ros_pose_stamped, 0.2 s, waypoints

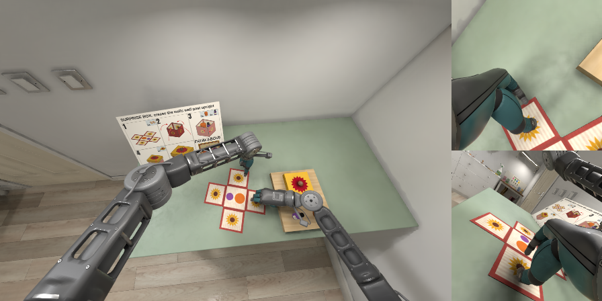R 341 -145 23, 8 39 -92, 18 90 40, 16, tips 16 26 123, 15 70 125, 6 43 74, -10 40 66. L 482 -100 30, -56 10 -82, -81 15 57, 18, tips 15 -25 124, 14 -73 125, 6 -43 75, -10 -41 66. Base. Head 0 62. Camera 225 -1 734, 47 0 -88, 0 -100 0
right_pose: {position: {x: 0.3413, y: -0.1445, z: 0.0227}, orientation: {x: 0.095, y: 0.975, z: 0.201, w: 0.020}}
right_gripper: {position: 0.0158}
right_thumb: {thumb_x: 0.0155, thumb_y: 0.0259, thumb_z: 0.1228}
right_index: {index_x: 0.0154, index_y: 0.0700, index_z: 0.1251}
right_middle: {middle_x: 0.0063, middle_y: 0.0435, middle_z: 0.0744}
right_ring: {ring_x: -0.0098, ring_y: 0.0404, ring_z: 0.0658}
left_pose: {position: {x: 0.4820, y: -0.1002, z: 0.0297}, orientation: {x: 0.611, y: -0.734, z: -0.229, w: 0.192}}
left_gripper: {position: 0.0177}
left_thumb: {thumb_x: 0.0148, thumb_y: -0.0253, thumb_z: 0.1244}
left_index: {index_x: 0.0142, index_y: -0.0726, index_z: 0.1255}
left_middle: {middle_x: 0.0063, middle_y: -0.0433, middle_z: 0.0747}
left_ring: {ring_x: -0.0098, ring_y: -0.0405, ring_z: 0.0657}
base: {forward: 0.0000, left: 0.0000, turn_left: 0.000}
head: {pan: 0.000, tilt: 1.083}

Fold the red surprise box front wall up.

right_pose: {position: {x: 0.3404, y: -0.1429, z: 0.0084}, orientation: {x: 0.087, y: 0.975, z: 0.204, w: 0.021}}
right_gripper: {position: 0.0443}
right_thumb: {thumb_x: 0.0031, thumb_y: -0.0028, thumb_z: 0.1226}
right_index: {index_x: 0.0149, index_y: 0.0702, index_z: 0.1254}
right_middle: {middle_x: 0.0063, middle_y: 0.0435, middle_z: 0.0745}
right_ring: {ring_x: -0.0098, ring_y: 0.0404, ring_z: 0.0660}
left_pose: {position: {x: 0.4720, y: -0.0952, z: 0.0547}, orientation: {x: 0.614, y: -0.730, z: -0.229, w: 0.194}}
left_gripper: {position: 0.0028}
left_thumb: {thumb_x: 0.0149, thumb_y: -0.0256, thumb_z: 0.1245}
left_index: {index_x: 0.0152, index_y: -0.0635, index_z: 0.1246}
left_middle: {middle_x: 0.0060, middle_y: -0.0435, middle_z: 0.0745}
left_ring: {ring_x: -0.0098, ring_y: -0.0405, ring_z: 0.0656}
base: {forward: 0.0001, left: -0.0002, turn_left: 0.000}
head: {pan: 0.003, tilt: 1.082}
